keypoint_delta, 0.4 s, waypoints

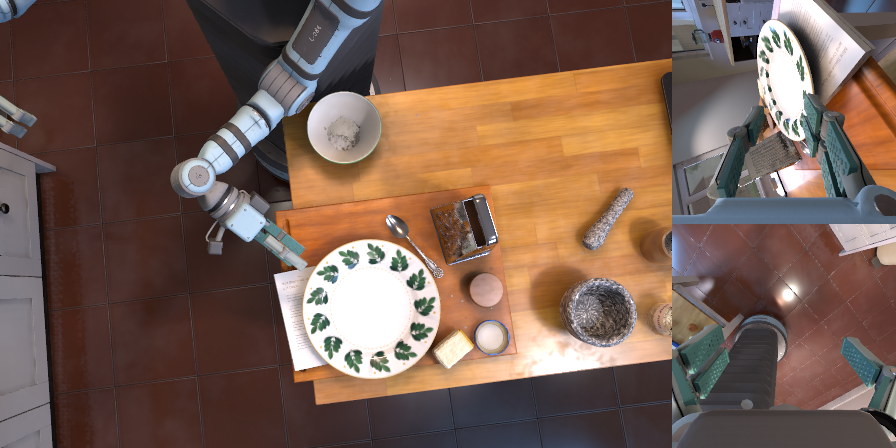R -603 957 327, 0 100 0, -79 0 61, 120. L -81 1020 61, 70 47 -54, -29 88 38, 45. Camera 2083, 0 99 12, 100 0 0

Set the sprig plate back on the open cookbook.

done
